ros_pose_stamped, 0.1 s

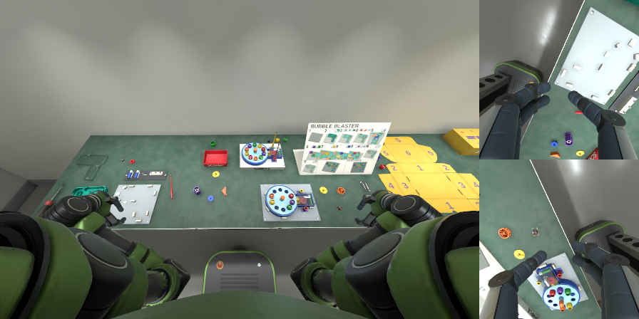R 296 -482 925, 0 0 -100, -94 34 0, 38, tips 0 -28 146, 12 27 147, -12 27 147. L 297 481 914, 0 0 -100, 94 34 0, 27, tips 0 23 146, 12 -21 147, -12 -21 147. Base. Head 0 54. Camera 104 0 1565, 58 0 -81, 0 -100 0
right_pose: {position: {x: 0.2965, y: -0.4816, z: 0.9245}, orientation: {x: -0.575, y: 0.818, z: -0.003, w: 0.000}}
right_gripper: {position: 0.0379}
right_thumb: {thumb_x: 0.0000, thumb_y: -0.0278, thumb_z: 0.1456}
right_index: {index_x: 0.0115, index_y: 0.0272, index_z: 0.1465}
right_middle: {middle_x: -0.0115, middle_y: 0.0272, middle_z: 0.1466}
left_pose: {position: {x: 0.2973, y: 0.4808, z: 0.9145}, orientation: {x: -0.574, y: -0.819, z: 0.000, w: 0.001}}
left_gripper: {position: 0.0266}
left_thumb: {thumb_x: 0.0000, thumb_y: 0.0225, thumb_z: 0.1455}
left_index: {index_x: 0.0115, index_y: -0.0212, index_z: 0.1467}
left_middle: {middle_x: -0.0115, middle_y: -0.0212, middle_z: 0.1469}
base: {forward: 0.0000, left: 0.0000, turn_left: 0.000}
head: {pan: 0.000, tilt: 0.950}

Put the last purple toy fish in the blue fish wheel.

right_pose: {position: {x: 0.2961, y: -0.4803, z: 0.9253}, orientation: {x: -0.575, y: 0.818, z: -0.002, w: 0.000}}
right_thumb: {thumb_x: 0.0000, thumb_y: -0.0279, thumb_z: 0.1456}
right_index: {index_x: 0.0115, index_y: 0.0273, index_z: 0.1465}
right_middle: {middle_x: -0.0115, middle_y: 0.0273, middle_z: 0.1465}
left_pose: {position: {x: 0.2969, y: 0.4820, z: 0.9139}, orientation: {x: -0.575, y: -0.818, z: 0.000, w: 0.001}}
left_gripper: {position: 0.0265}
left_thumb: {thumb_x: 0.0000, thumb_y: 0.0233, thumb_z: 0.1457}
left_index: {index_x: 0.0115, index_y: -0.0208, index_z: 0.1466}
left_middle: {middle_x: -0.0115, middle_y: -0.0217, middle_z: 0.1468}
base: {forward: 0.0012, left: -0.0047, turn_left: 0.000}
